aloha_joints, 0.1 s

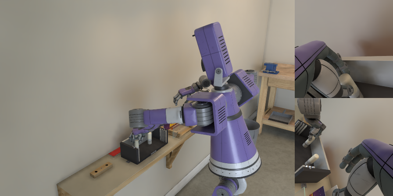R joints 54 88 -49 134 80 -31 -9, 391 -210 263, 36 11 -93, 56 77 31, 44, tips 15 17 124, 24 76 125, 6 76 125, -10 40 66. L joints 91 28 -113 104 28 -88 133, 502 117 93, 26 0 -97, -76 -61 -20, 21, tips 16 -28 124, 23 -64 125, 6 -64 125, -10 -41 60. Torso joints 528. Base. Camera -498 1185 941, 60 -71 -36, -77 -64 -3
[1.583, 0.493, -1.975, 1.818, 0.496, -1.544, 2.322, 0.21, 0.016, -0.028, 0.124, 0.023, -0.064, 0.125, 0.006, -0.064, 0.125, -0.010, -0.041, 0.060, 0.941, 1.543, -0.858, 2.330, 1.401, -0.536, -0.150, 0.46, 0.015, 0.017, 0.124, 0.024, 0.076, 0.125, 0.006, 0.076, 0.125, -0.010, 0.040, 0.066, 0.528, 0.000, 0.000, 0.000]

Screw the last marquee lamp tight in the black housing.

[1.675, 0.604, -2.124, 1.913, 0.309, -1.238, 2.068, 0.06, 0.016, -0.038, 0.121, 0.023, -0.059, 0.124, 0.006, -0.059, 0.123, -0.010, -0.041, 0.058, 0.942, 1.540, -0.858, 2.329, 1.399, -0.539, -0.148, 0.46, 0.015, 0.017, 0.124, 0.023, 0.076, 0.125, 0.006, 0.076, 0.125, -0.010, 0.040, 0.067, 0.528, 0.000, 0.000, 0.000]
